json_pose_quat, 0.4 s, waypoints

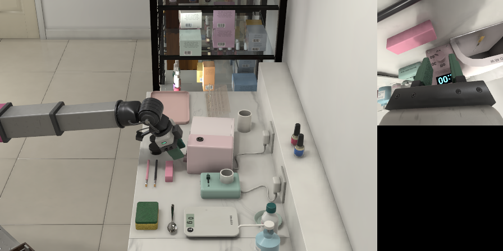R 744 550 74, 24 41 -88, -63 75 17, 37. Camera 1889 -554 1145, -60 61 -52, 71 70 0
{"arm": {"position": [0.744, 0.550, 0.074], "rotation": [0.187, -0.313, 0.918, 0.158], "gripper": 0.037}}

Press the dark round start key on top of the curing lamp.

{"arm": {"position": [0.763, 0.570, 0.142], "rotation": [0.138, -0.347, 0.923, 0.090], "gripper": 0.004}}
